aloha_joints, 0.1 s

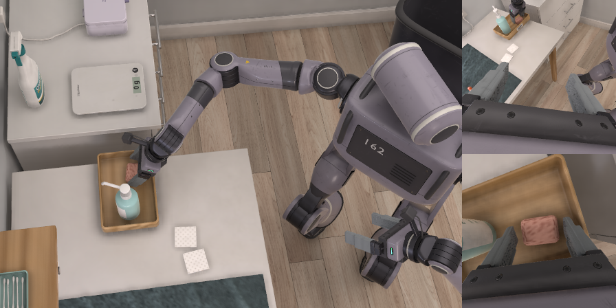R joints 61 68 -57 80 -128 80 64, 515 -578 39, 29 -40 -87, -80 -59 0, 75. L joints 78 28 -34 101 -72 88 -39, 403 52 326, -2 -83 -56, -91 24 -32, 94. Torso joints 227. Camera 1089 77 1706, -41 -25 -88, -59 80 6
[1.369, 0.495, -0.595, 1.761, -1.254, 1.535, -0.676, 1.00, 1.060, 1.184, -0.988, 1.403, -2.237, 1.403, 1.115, 0.80, 0.227]

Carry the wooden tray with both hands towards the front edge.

[1.369, 0.494, -0.596, 1.761, -1.254, 1.535, -0.676, 1.00, 1.129, 1.197, -0.957, 1.333, -2.175, 1.437, 0.939, 0.80, 0.227]
